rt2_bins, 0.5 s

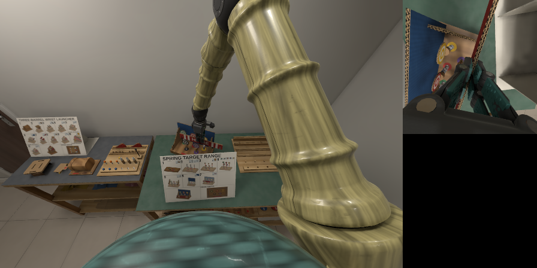R 719 -45 1020, 0 -1 -100, -90 43 0, 5. Base. Camera 131 -6 1665, 70 -5 -71, -8 -100 0

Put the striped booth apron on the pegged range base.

0 144 188 81 128 128 128 255 128 128 128
